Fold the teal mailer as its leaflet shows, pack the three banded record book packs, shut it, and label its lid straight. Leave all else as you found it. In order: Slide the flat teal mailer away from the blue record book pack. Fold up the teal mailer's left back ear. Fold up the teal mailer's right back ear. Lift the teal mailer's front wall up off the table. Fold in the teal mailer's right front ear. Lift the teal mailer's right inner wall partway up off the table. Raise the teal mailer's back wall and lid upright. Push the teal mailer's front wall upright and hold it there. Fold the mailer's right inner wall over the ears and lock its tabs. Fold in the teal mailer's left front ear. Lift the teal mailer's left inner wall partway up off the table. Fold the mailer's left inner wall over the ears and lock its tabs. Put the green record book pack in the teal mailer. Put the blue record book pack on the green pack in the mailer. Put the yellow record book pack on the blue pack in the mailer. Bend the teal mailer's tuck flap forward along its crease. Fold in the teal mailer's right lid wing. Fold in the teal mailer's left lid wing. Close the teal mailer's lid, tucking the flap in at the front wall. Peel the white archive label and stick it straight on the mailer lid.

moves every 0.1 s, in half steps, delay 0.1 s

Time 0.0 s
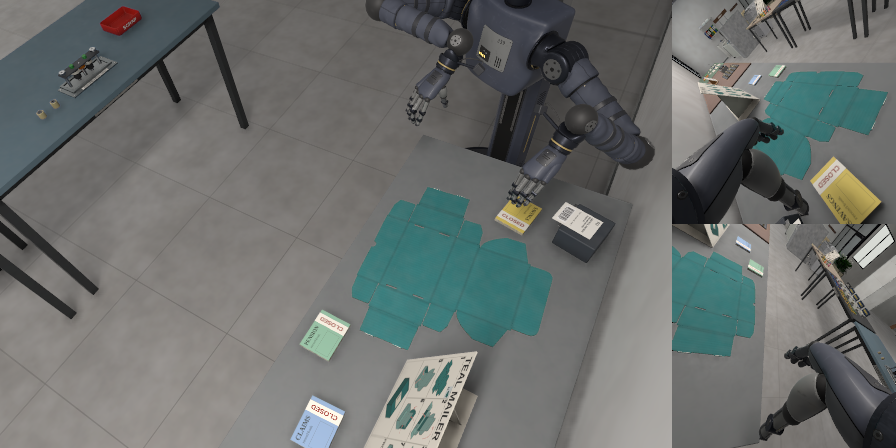C555 R550763527500600500417500444096t515488623i521606624m504606625r487607622l472604602e515714601 L606766451500600500583500556096t515512623i521394624m504394625r487393622l472396602e686768477

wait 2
R504504502500500496500
R512510503499500488500
R521514503501500480500e492510507
R530518506501500471500e490512511
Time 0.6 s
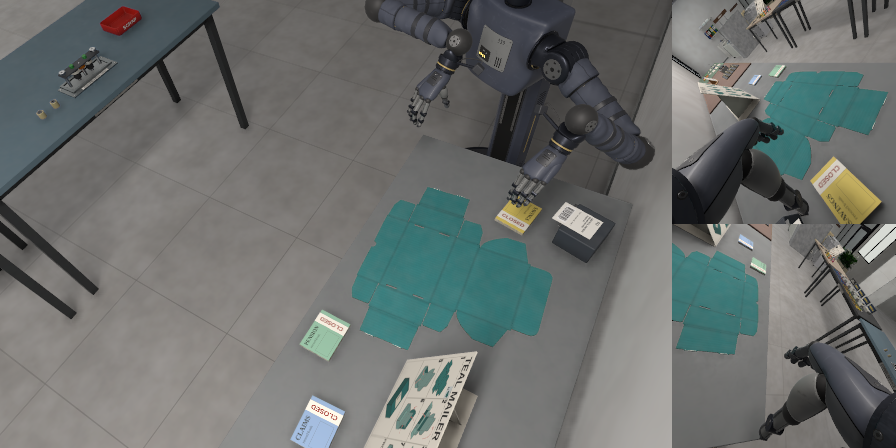C555 R552764528506600500418505444096t515488623i521606624m504606625r487607622l472604602e515716602 L606766451500600500583500556096t515512623i521394624m504394625r487393622l472396602e686768477

R539520508500500464500e489516513
R548520510499500457500e485524517
R557514510499502448500e483526521
R565508512500506440500e480536523
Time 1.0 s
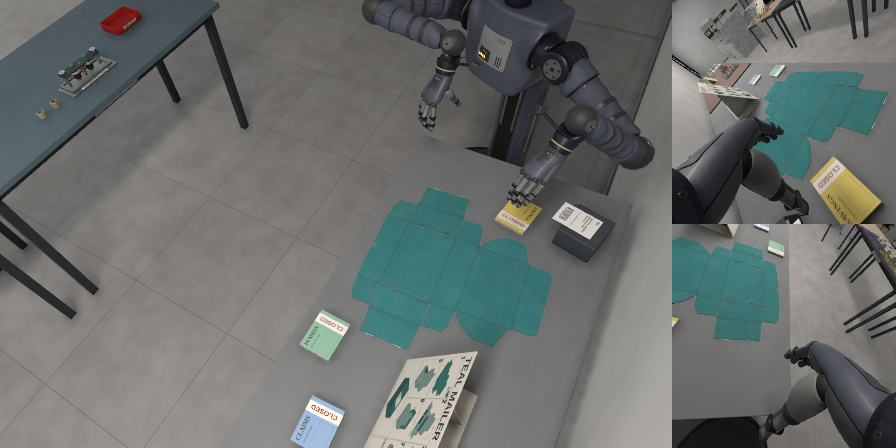C555 R562768529534594500422528444096t515488623i521606624m504606625r487607622l472604602e512719604 L606766451500600500583500556096t515512623i521394624m504394625r487393622l472396602e686768477

R569498514500510431500e480538528
R573486514501512425500e481540531
R572468513502516419500e481544535
R566450510503522412500e481550540
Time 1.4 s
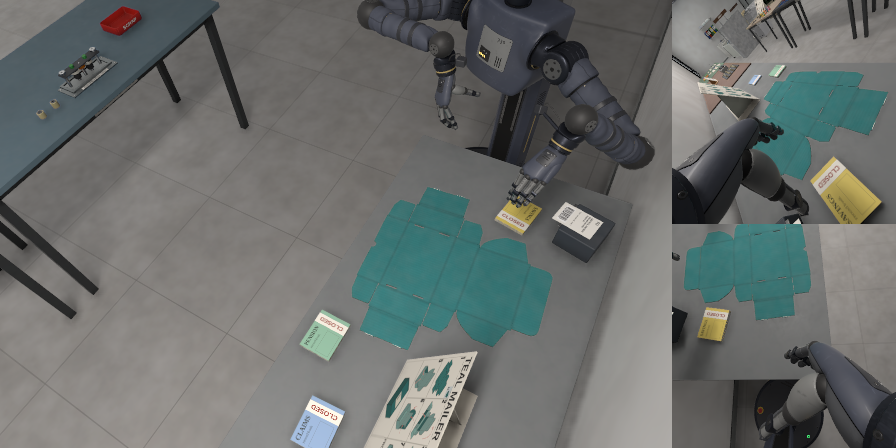C555 R579766532576565496443565450096t515488623i521606624m504606625r487607622l472604602e508727610 L606766451500600500583500556096t515512623i521394624m504394625r487393622l472396602e686768477

R553432506505526407500e483550543
R536416500507530403500e484554546
R511402492512536399500e485554548
R480396486516540394500e490556553
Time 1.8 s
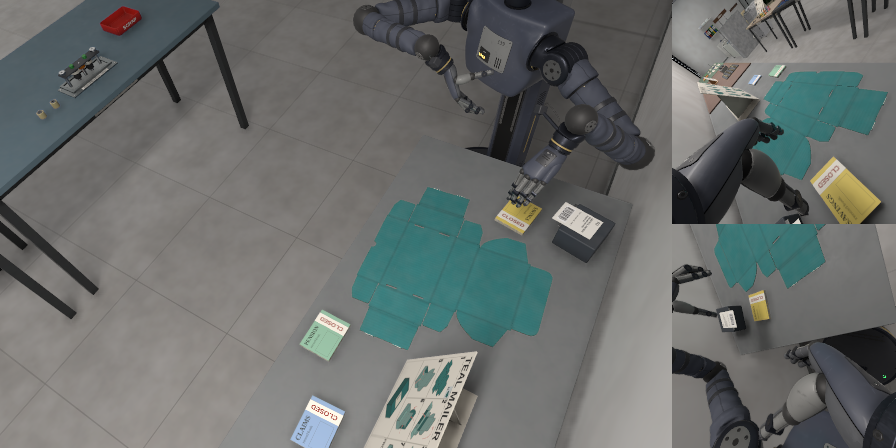C555 R590747532598502479490592461096t515488623i521606624m504606625r487607622l472604602e504737619 L606765451500600500583500556096t515512623i521394624m504394625r487393622l472396602e686768477

R447402481520544392500e493562559
R414410476522548391500e497556561
R383428476528550389500e501554563
R356450476530550388500e503550562
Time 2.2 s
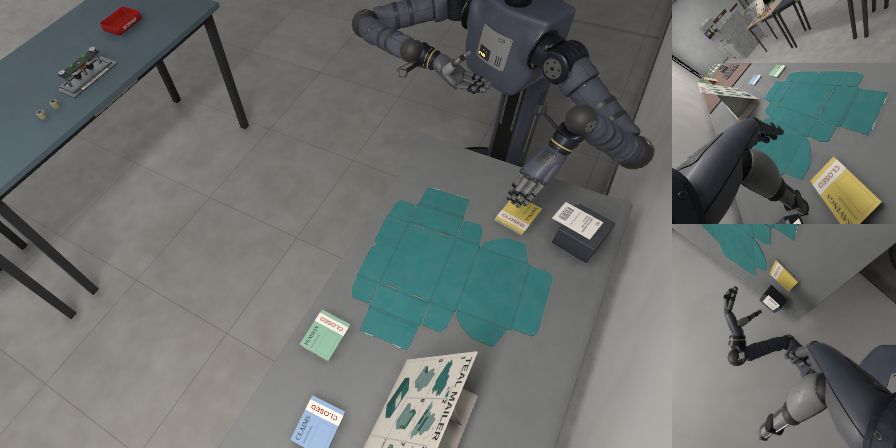C555 R575725526559441445551580469096t515488623i521606624m504606625r487607622l472604602e503748630 L606766451500600500583500556096t515512623i521394624m504394625r487393622l472396602e686768478

R337474483532552389500
R327498494534552390500
R327518507534550390500
R334536521533548391500e511518550
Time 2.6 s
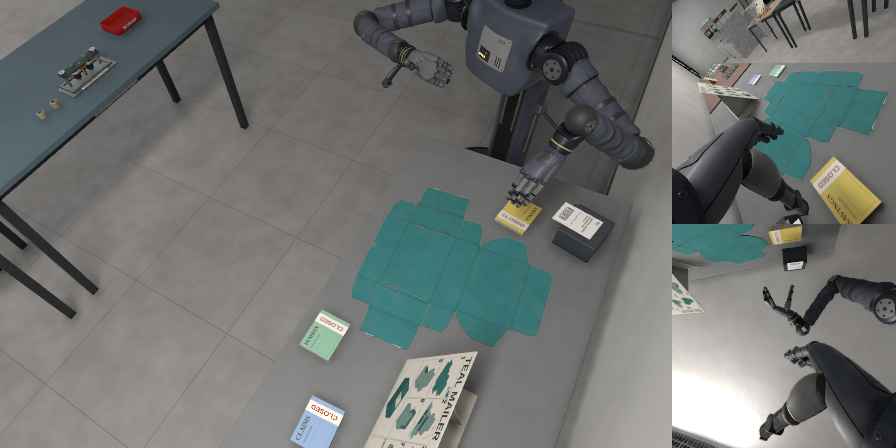C555 R537720522479443421585530456096t515488623i521606624m504606625r487607622l472604602e504757643 L606766451500600500583500556096t515512623i521394624m504394625r487393622l472396602e686768477

R347546535530546392500e511514546
R370552548529544396500e510508538
R393550559525542399500e508504537
R416548568521540403500e507500535
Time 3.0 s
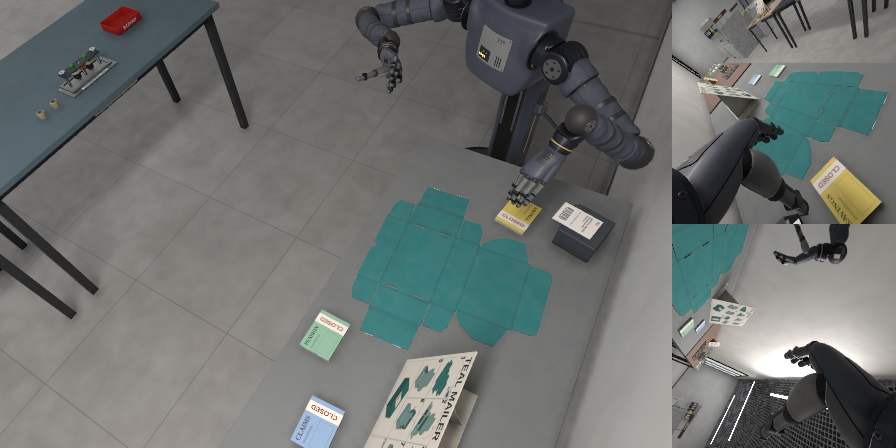C555 R504733530429501430569480430096t515488623i521606624m504606625r487607622l472604602e506760654 L606766451500600500583500556096t515512623i521394624m504394625r487393622l472396602e686768477

R440544573518538409500e507496532
R461540575517536415500e506494525
R482534574516532421500e505490522
R498530572516528426500e505490522
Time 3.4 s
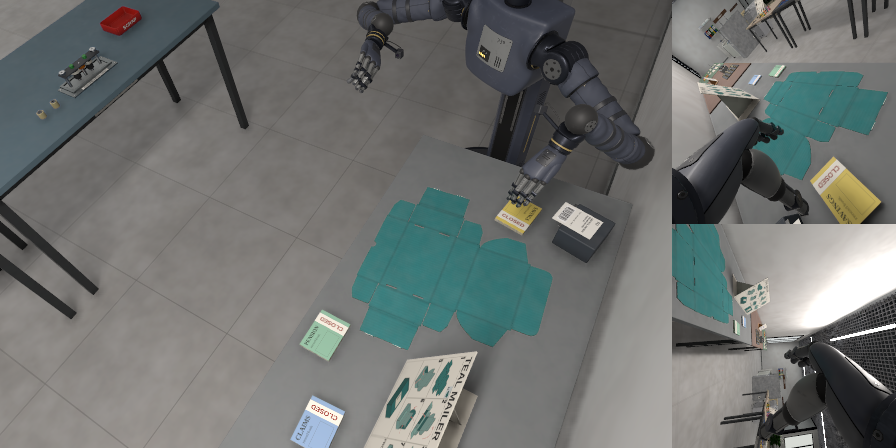C555 R492744547433558454525459412096t515488623i521606624m504606625r487607622l472604602e508759661 L606766451500600500583500556096t515512623i521394624m504394625r487393622l472396602e686768477

R510526571515526432500e506492521
R518522569516524441500e506492521
R524518565516522448500e505492518
R528512561516518454500e505492513
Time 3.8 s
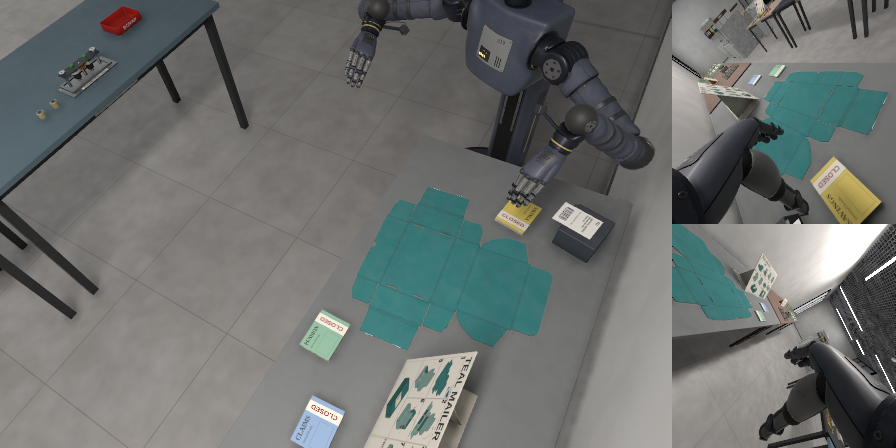C555 R496751563462588472489466407096t515488623i521606624m504606625r487607622l472604602e509758666 L606766451500600500583500556096t515512623i521394624m504394625r487393622l472396602e686768477

R529508554515516460500e504494511
R527506549514512467500e504494511
R525504541513510473500e502494505
R519502534511508478500
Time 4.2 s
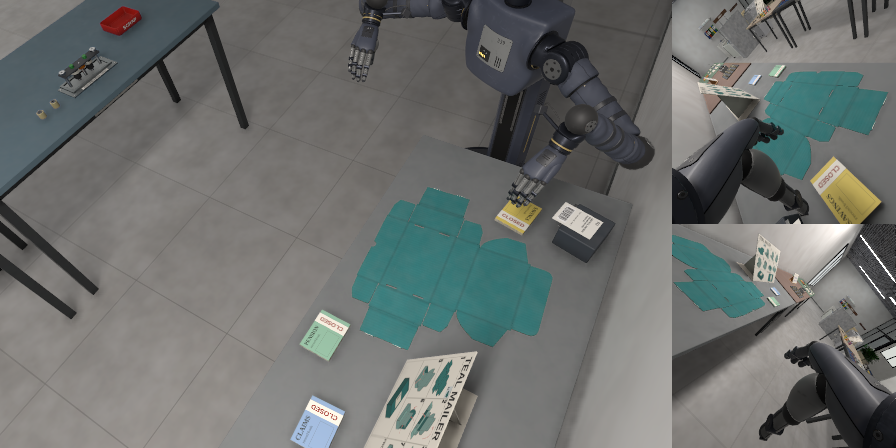C555 R503753575486598485471482406096t515488623i521606624m504606625r487607622l472604602e510756670 L606766451500600500583500556096t515512623i521394624m504394625r487393622l472396602e686768477

R516500526508506484500
R511500519507504490500
R506500510504502495500
hold
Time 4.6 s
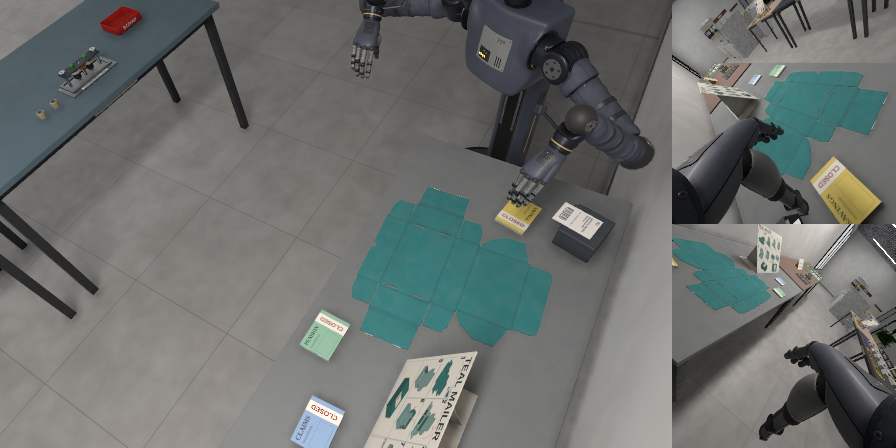C555 R506754580496600492465491407096t515488623i521606624m504606625r487607622l472604602e510755671 L606766451500600500583500556096t515512623i521394624m504394625r487393622l472396602e686768477

hold
hold
R500496500 L500496500
R500484500e499490497 L500484500e500484500
R500470500e499474497 L500470500e500470500
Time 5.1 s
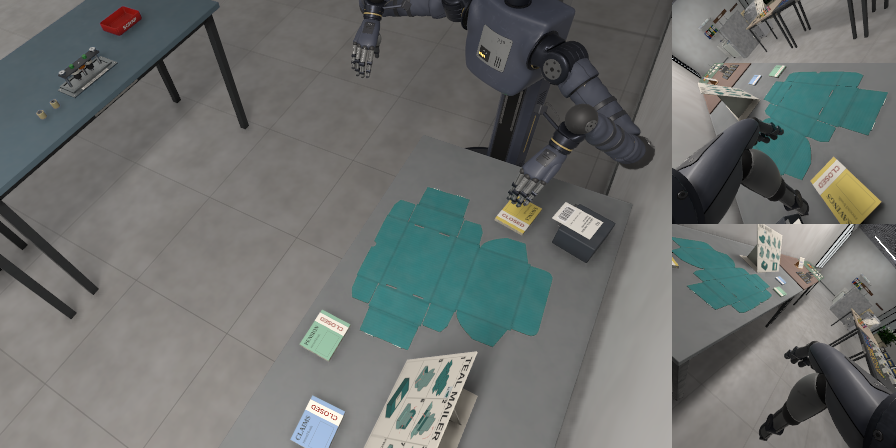C555 R506753580496600492465491407096t515488623i521606624m504606625r487607622l472604602e510755671 L606765451500600500583500556096t515512623i521394624m504394625r487393622l472396602e686768477

R500460500e499462497 L502460501e500460500
R501450503e497456496 L501450503e501452498
R500450500e497454496 L500450500e499450497
R500456500e498458499 L500456500e500456500
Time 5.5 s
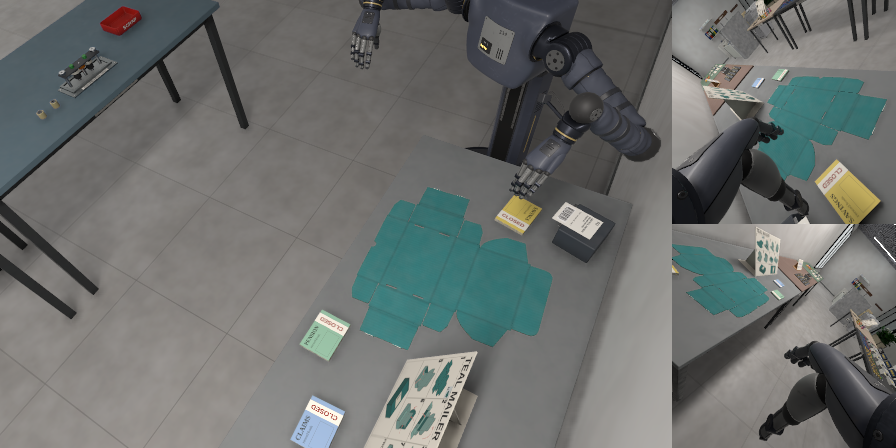C555 R506743580496600492465491407096t515488623i521606624m504606625r487607622l472604602e510747670 L606755451500600500583500556096t515512623i521394624m504394625r487393622l472396602e686759477

R500458500e500458500 L500458500e500458500
R500458500e500458500 L500458500e500458500
R500460500e500460500 L500460500e500460500
R500462500e500460500 L500460500e500462500
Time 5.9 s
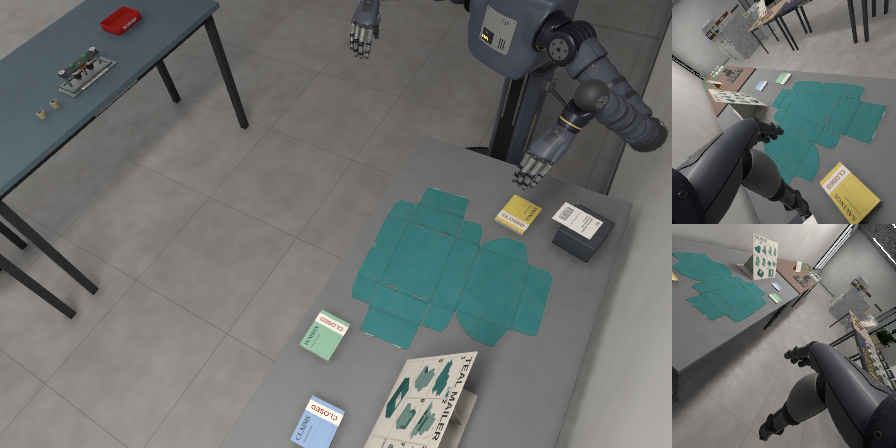C555 R506734580496600492465491407096t515488623i521606624m504606625r487607622l472604602e510738670 L606746451500600500583500556096t515512623i521394624m504394625r487393622l472396602e686750477

R500462500e502462501 L500462500e500462500
R500460500e500460500 L500460500e500460500
R500460500e500460500 L500460500e500460500
R500462500e502462501 L500462500e499462502
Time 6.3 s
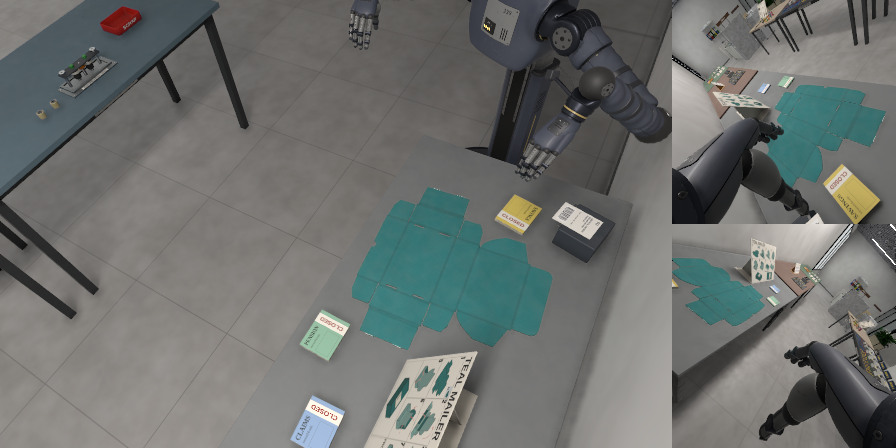C555 R506725580496600492465491407096t515488623i521606624m504606625r487607622l472604602e510729670 L606737451500600500583500556096t515512623i521394624m504394625r487393622l472396602e686741477

R500470500e504464506 L500472500e500470504
R500484500e504476506 L500484500e500484504
hold
hold
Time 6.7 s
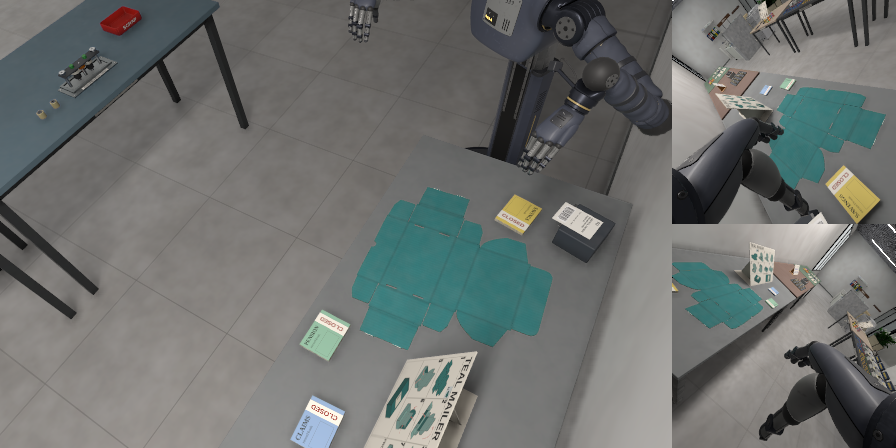C555 R506720580496600492465491407096t515488623i521606624m504606625r487607622l472604602e510722671 L606732451500600500583500556096t515512623i521394624m504394625r487393622l472396602e686735477

R500498500
hold
hold
B500500498
B500500493
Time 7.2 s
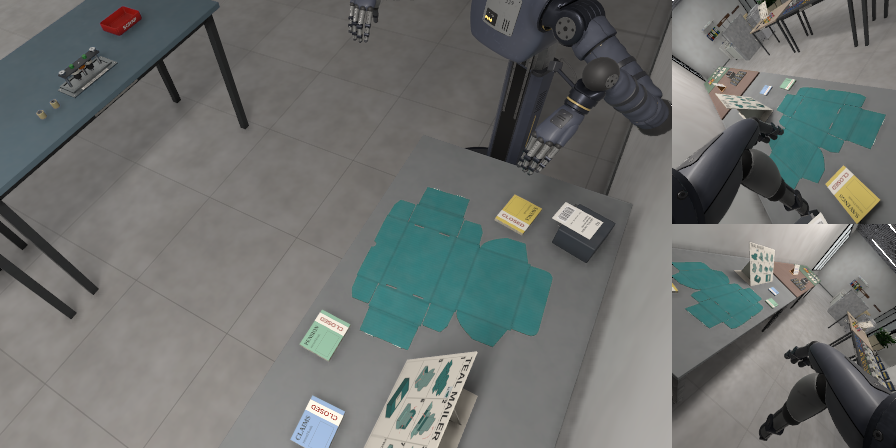C555 R506720580496600492465491407096t515488623i521606624m504606625r487607622l472604602e510722671 L606732451500600500583500556096t515512623i521394624m504394625r487393622l472396602e686735477

B500500485
B500500476
R498500504 L498498504 B500500468
B500500461
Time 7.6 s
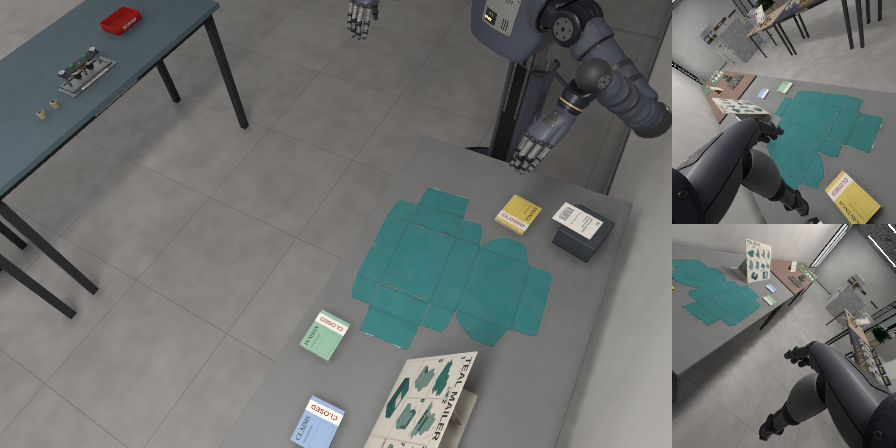C555 R506720585496600492462491408096t515488623i521606624m504606625r487607622l472604602e513722676 L600732452500600500585500553096t515512623i521394624m504394625r487393622l472396602e681735475

B500500454
L497500501 B500500448
B500500442
R501500503 B500500436
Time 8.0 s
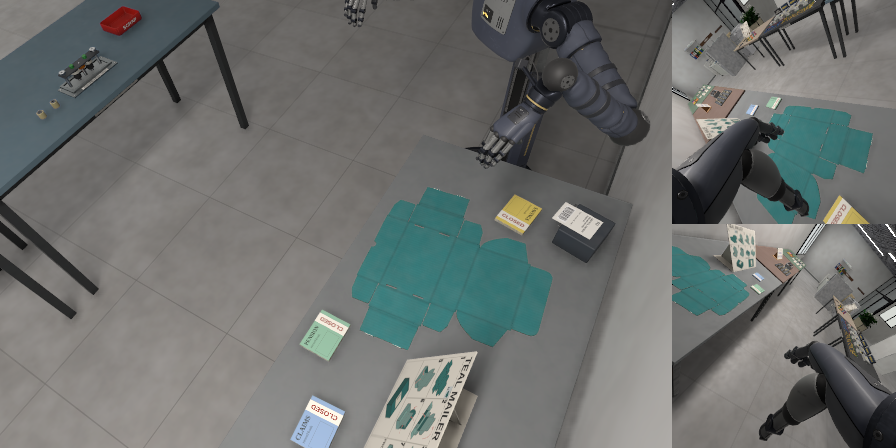C555 R504720602495600493450491414096t515488623i521606624m504606625r487607622l472604602e524722691 L580732458500600500591500541096t515512623i521394624m504394625r487393622l472396602e663734469

B500500431
B500500427
B500500424
B500500421
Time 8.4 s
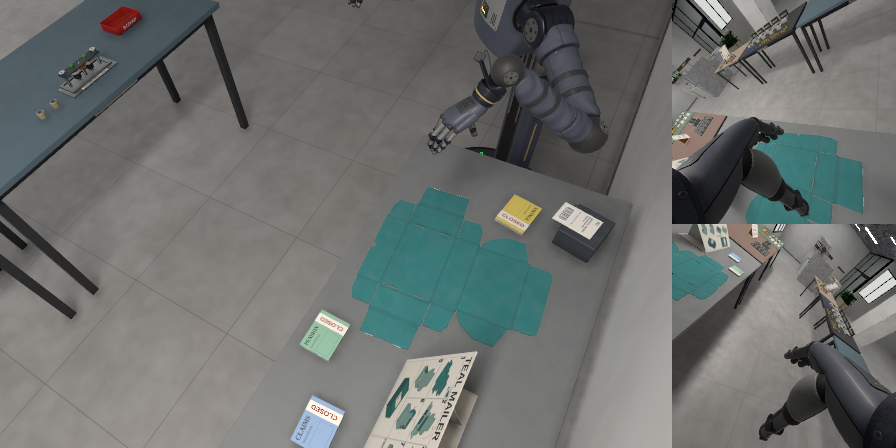C555 R507720628494600494433491426096t515488623i521606624m504606625r487607622l472604602e545722711 L551732471500600500598500522096t515512623i521394624m504394625r487393622l472396602e636734465

B500500418
B500500417
L499498502 B500500416
B500500417
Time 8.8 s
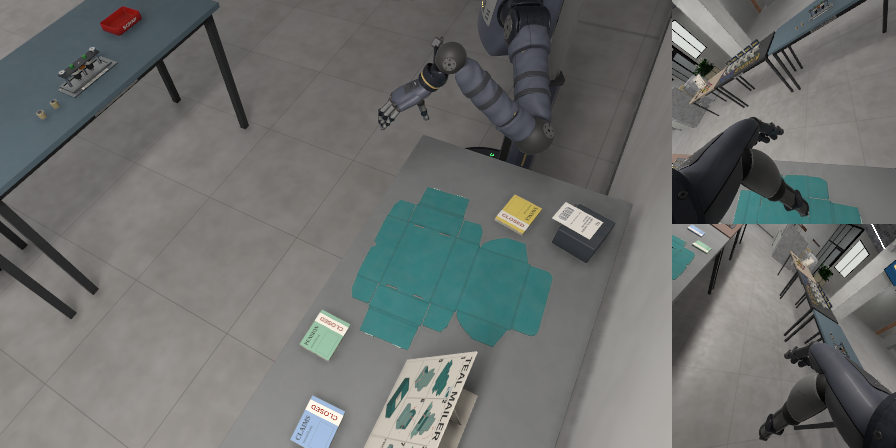C555 R517720658492600495417491445096t515488623i521606624m504606625r487607622l472604602e574722729 L522732494500600500600500497096t515512623i521394624m504394625r487393622l472396602e603734468

B500500418
B500500420
B500500422
B500500425
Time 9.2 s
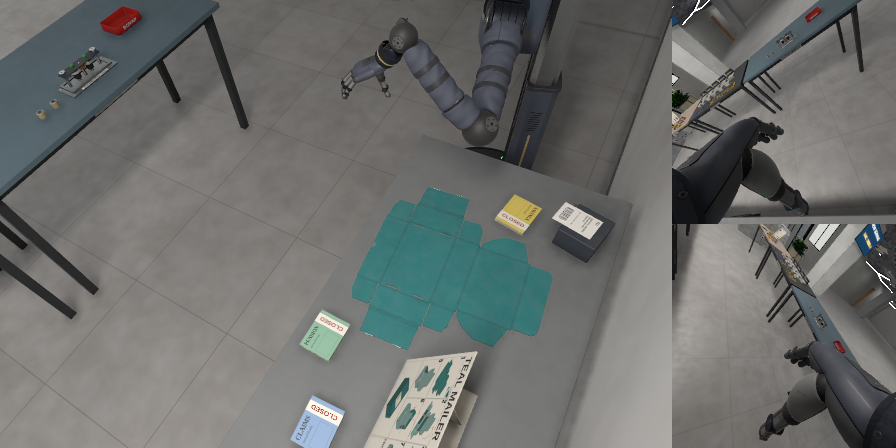C555 R535720684491600497406491467096t515488623i521606624m504606625r487607622l472604602e607722739 L499732525500600500596500473096t515512623i521394624m504394625r487393622l472396602e571734479

B500500429
L501500498 B500500434
B500500440
B500500446
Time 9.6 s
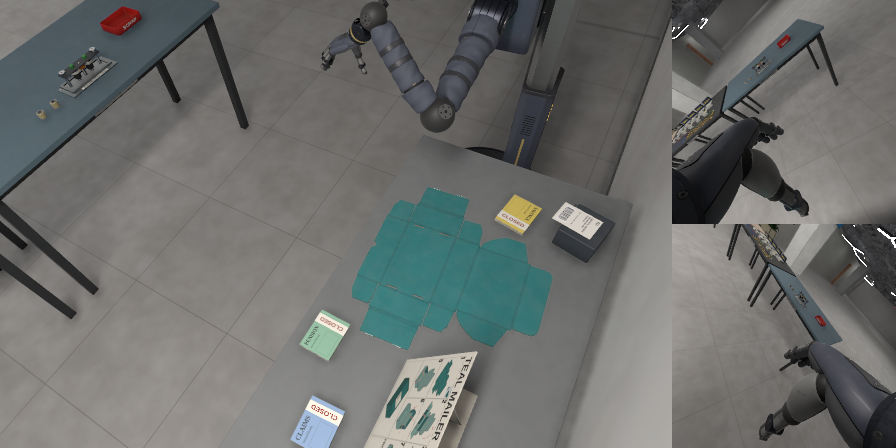C555 R555720703491600499401491488096t515488623i521606624m504606625r487607622l472604602e637722741 L485732555500600500588500453096t515512623i521394624m504394625r487393622l472396602e546734495

L501500498 B500500452
B500500458
R498500499 L501500498 B500500466
B500500474
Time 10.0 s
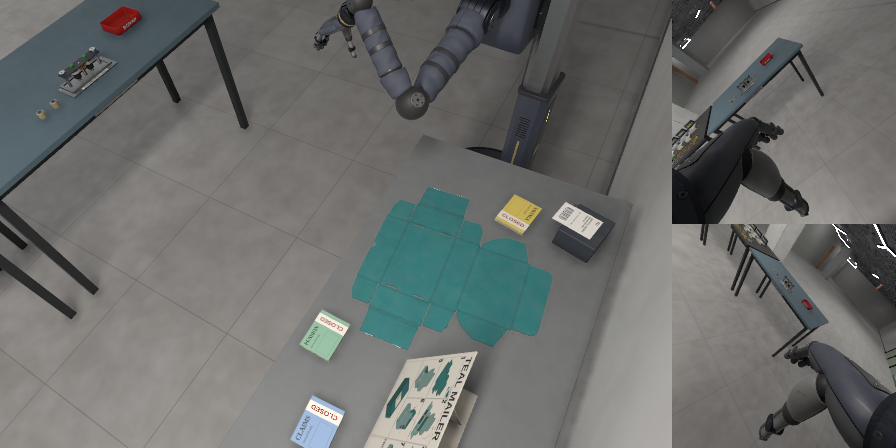C555 R571720713491600501400491503096t515488623i521606624m504606625r487607622l472604602e658722738 L480732577500600500580500440096t515512623i521394624m504394625r487393622l472396602e531734509

B500500482
L499500497 B500500489
R499498497 L500500496 B501500497
B503500504
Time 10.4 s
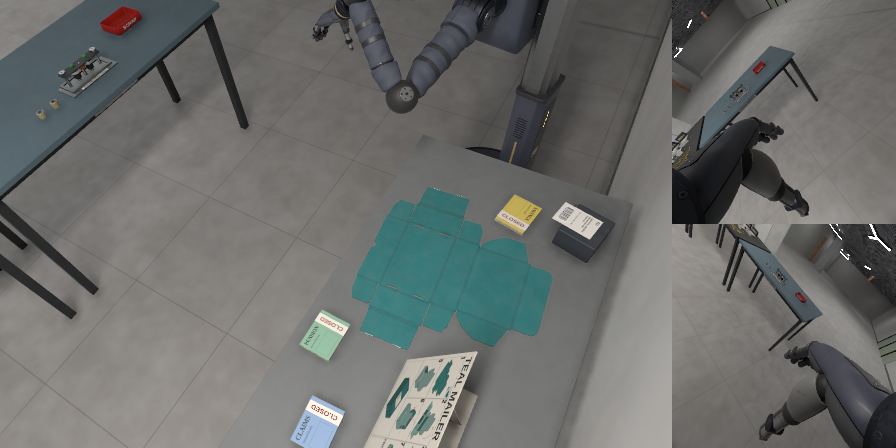C555 R577720716491600501401491509096t515488623i521606624m504606625r487607622l472604602e666722736 L479732586500600500576500435096t515512623i521394624m504394625r487393622l472396602e525734515

R498500499498500499500 L500500500 B507500509
B512500515
B517500520
B521500525
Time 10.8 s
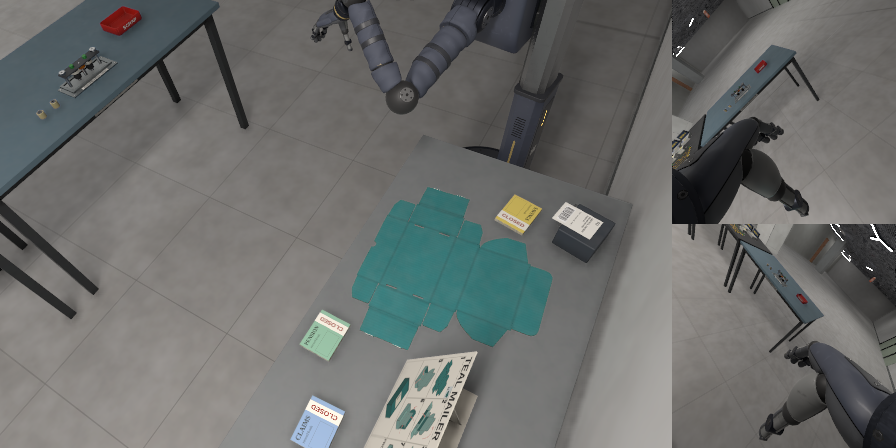C555 R573720716491600500401491507096t515488623i521606624m504606625r487607622l472604602e660722739 L478732584500600500578500437096t515512623i521394624m504394625r487393622l472396602e525735515

B525501529
L498500499 B529501534
R498500499 L499500497 B533501537
L498502499 B537501541
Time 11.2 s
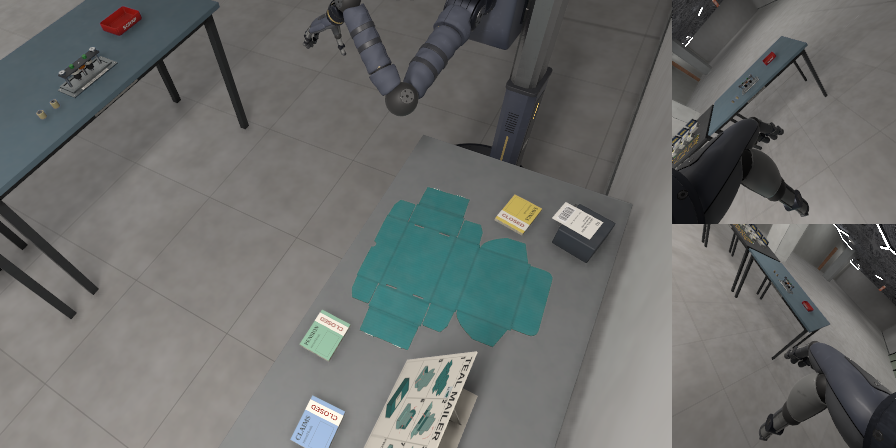C555 R555720718491600500400491498096t515488623i521606624m504606625r487607622l472604602e640722747 L471732577500600500583500444096t515512623i521394624m504394625r487393622l472396602e525735513

B541502547
R496500500 B545502552
B548502555
B552503558
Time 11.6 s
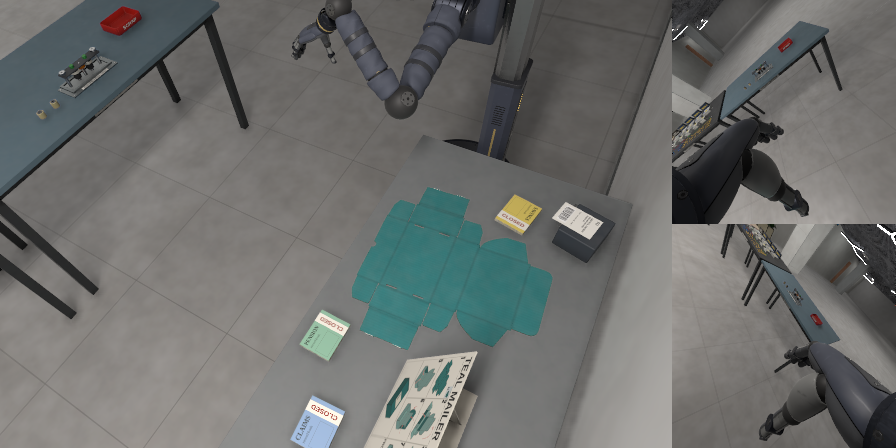C555 R525720716491600498402491484096t515488623i521606624m504606625r487607622l472604602e605722758 L462732566500600500590500456096t515512623i521394624m504394625r487393622l472396602e524735509

L499500497 B555503563
B558504565
B560504568
B563504571
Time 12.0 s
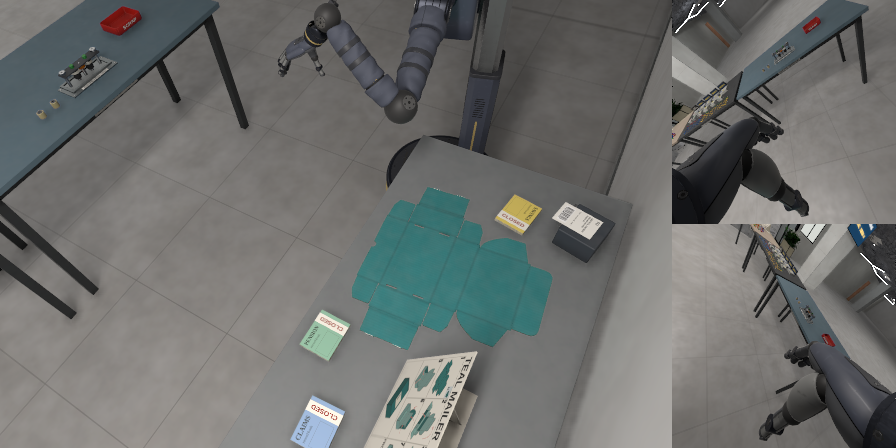C555 R486720708492600497406491466096t515488623i521606624m504606625r487607622l472604602e557722764 L452732548500600500596500473096t515512623i521394624m504394625r487393622l472396602e524735505

R499500497 B565505573
B567505576
B569505577
B571505579
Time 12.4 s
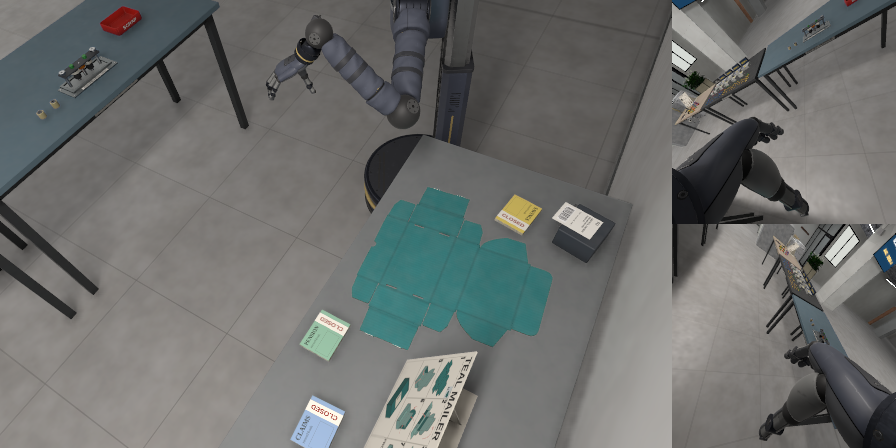C555 R442720689493600495416491446096t515488623i521606624m504606625r487607622l472604602e499722759 L446732526500600500600500496096t515512623i521394624m504394625r487393622l472396602e525735499

R499500497 L501502498 B573506582
B574506583
B574506583
B574507584
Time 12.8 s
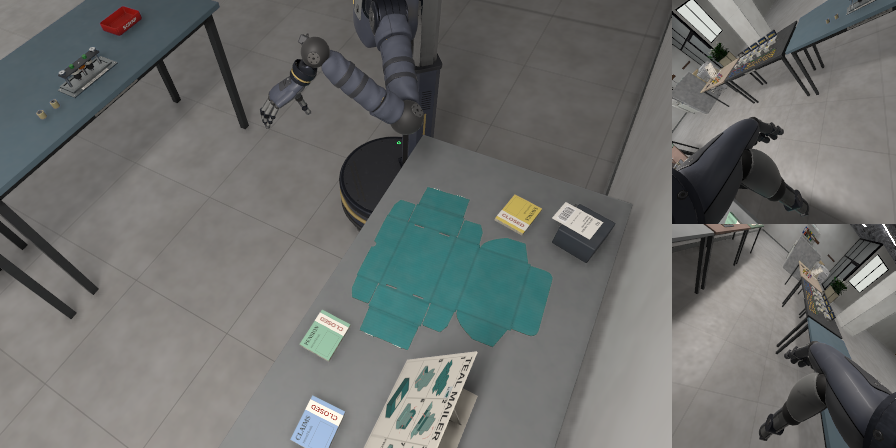C555 R400720657495600493432491427096t515488623i521606624m504606625r487607622l472604602e438722739 L444732499500600500598500521096t515512623i521394624m504394625r487393622l472396602e527735493

B575507585
B576507583
L502500496 B575506582
B575507583
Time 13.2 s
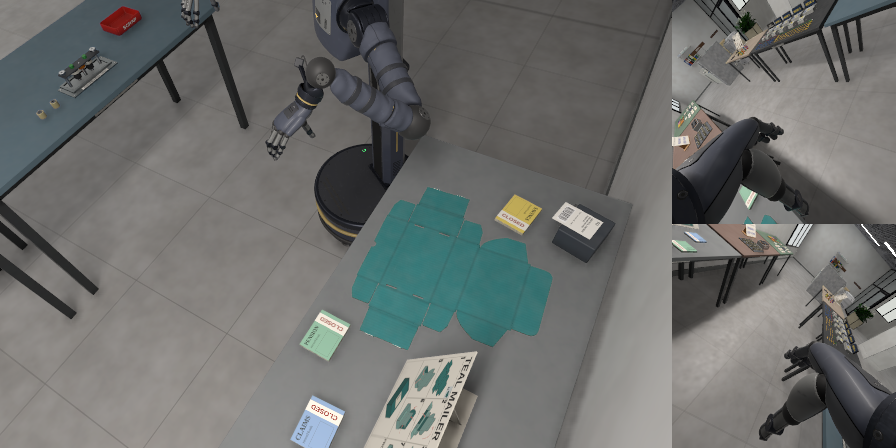C555 R366720613496600492454491412096t515488623i521606624m504606625r487607622l472604602e381722702 L449732472500600500589500545096t515512623i521394624m504394625r487393622l472396602e532735488

B574507583
B573507581
B571506578
B570506577
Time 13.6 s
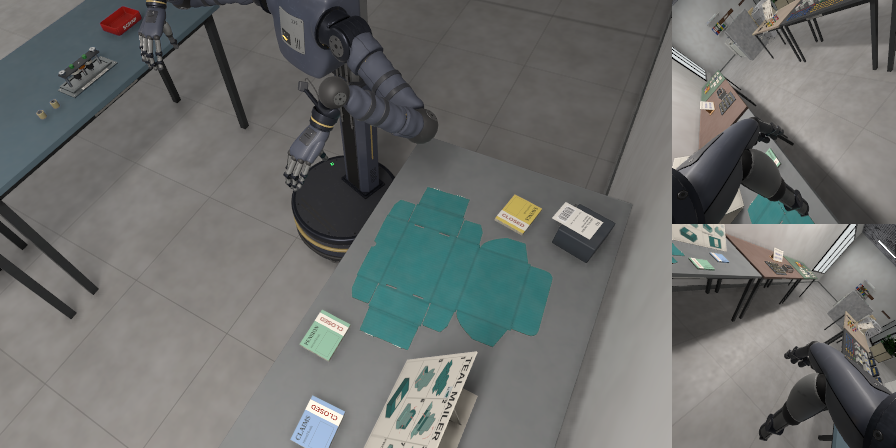C555 R345720562499600492478492403096t515488623i521606624m504606625r487607622l472604602e337722652 L461732448500600500574500567096t515512623i521394624m504394625r487393622l472396602e537735484

B568506575
B567505572
B564505568
B562505566
